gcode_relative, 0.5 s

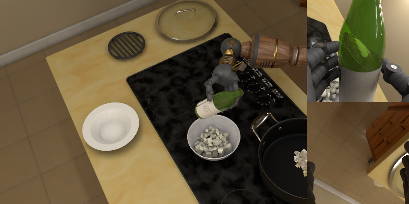R 699 -236 1114, 0 0 -100, 0 100 0, 126, tips 0 -75 145, 23 74 147, 0 74 147, -23 74 147. L 591 645 1131, -5 99 -12, 76 12 64, 54, tips 0 39 144, 23 -33 146, 0 -32 146, -23 -32 147. Camera 374 1455 2244, 31 -54 -79, -93 -33 -14

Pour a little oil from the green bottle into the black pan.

T2 G91 G1 X-52.8 Y57.6 Z-4.9 A-4.0 B-16.1 C12.4 S38.8
